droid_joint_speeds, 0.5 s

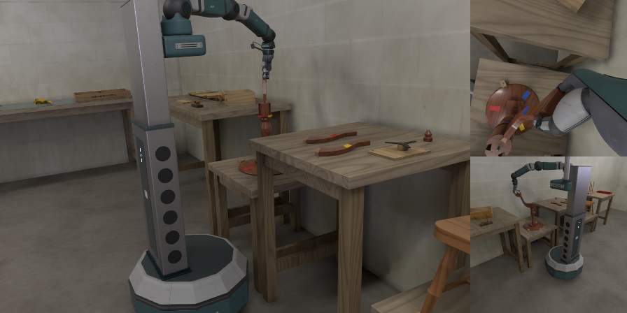R joints -26 81 34 69 -29, 623 270 1022, -40 -52 -76, 42 63 -65, 14, tips 16 25 124, 15 65 125, 7 44 65. Torso joints 868. Base. Camera -468 -1550 1154, 42 87 -26, 89 -45 -6

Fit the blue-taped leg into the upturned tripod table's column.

[0.00, 0.03, -0.03, 0.00, 0.00, 0.88, 0.000, -0.009, 0.001, -0.002, 0.010, 0.002, 0.000, 0.001, 0.007, 0.000, 0.000, 0.000, 0.000]
